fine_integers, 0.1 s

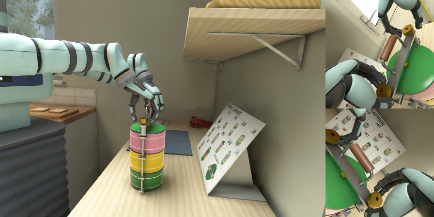R 495 128 1121, 0 -1 -100, 88 47 -1, 33, tips 13 16 105, 20 62 105, 6 62 105. L 454 267 1120, -1 0 -100, -98 22 1, 26, tips 14 -21 104, 21 -58 105, 5 -60 105. Base. Camera 768 -348 1259, -39 90 -19, 91 41 4
49493,12782,112118,16184,26877,-149,3338,1256,1614,10450,2012,6204,10514,576,6220,10544,45375,26680,111995,19557,-24498,-115,2621,1356,-2056,10375,2066,-5835,10503,529,-6038,10464,0,0,0

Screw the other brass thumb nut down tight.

49570,12579,112175,9482,29990,-47,3228,1251,1669,10444,2015,6260,10541,533,6176,10511,45441,26450,112092,24649,-19343,-91,2951,1308,-1805,10375,2066,-6077,10504,529,-6016,10456,-4,5,-1
